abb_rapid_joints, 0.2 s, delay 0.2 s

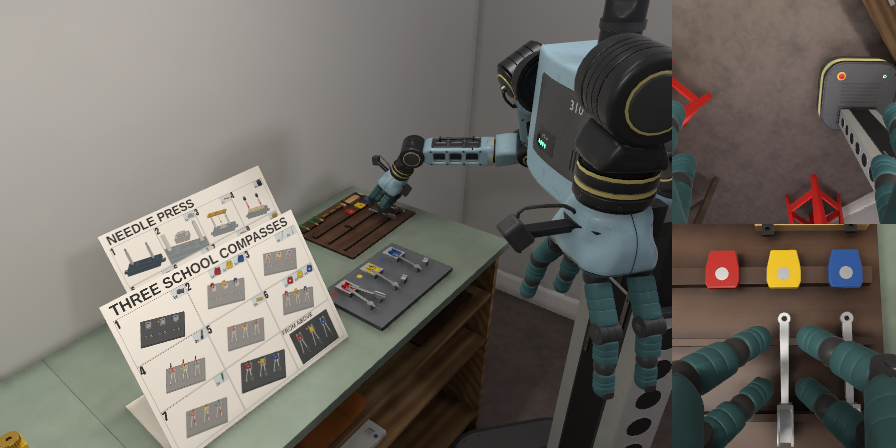R joints -33 23 35 104 22 -59 119, 294 -584 46, 32 -38 -87, -76 -65 0, 14, tips 19 -15 131, 19 15 131, -19 15 131, -19 -15 131. L joints 20 120 -6 105 -58 97 -80, 351 447 468, 0 0 -100, 0 -100 0, 112, tips 19 66 131, 19 -66 131, -19 -66 131, -19 66 131. Torso joints 793. Base. Camera 622 794 814, -12 -85 -51, -98 17 -5
T_ROB_R: MoveAbsJ [-33.0,23.0,34.9,103.6,21.7,-59.2,119.0], vmax, fine, tool0;
T_ROB_R: g_MoveTo 14.0;
T_ROB_R: Set_thumb [18.5,-14.9,131.2];
T_ROB_R: Set_index [18.6,15.3,131.1];
T_ROB_R: Set_middle [-18.6,15.0,131.0];
T_ROB_R: Set_ring [-18.6,-14.8,131.0];
T_ROB_L: MoveAbsJ [19.8,119.9,-5.9,104.7,-58.5,97.2,-80.2], vmax, fine, tool0;
T_ROB_L: g_MoveTo 111.7;
T_ROB_L: Set_thumb [18.6,66.1,131.1];
T_ROB_L: Set_index [18.6,-66.1,131.0];
T_ROB_L: Set_middle [-18.6,-66.1,131.0];
T_ROB_L: Set_ring [-18.6,66.1,131.0];
Set_torso [792.7];
Set_base [0.0,0.0,0.0];

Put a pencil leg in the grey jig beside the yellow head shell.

T_ROB_R: MoveAbsJ [-32.1,22.5,33.9,101.1,20.8,-57.1,118.6], vmax, fine, tool0;
T_ROB_R: g_MoveTo 13.7;
T_ROB_R: Set_thumb [18.5,-14.8,131.2];
T_ROB_R: Set_index [18.6,15.4,131.0];
T_ROB_R: Set_middle [-18.6,15.6,131.0];
T_ROB_R: Set_ring [-18.6,-14.5,131.0];
Set_base [0.0,0.1,0.0];
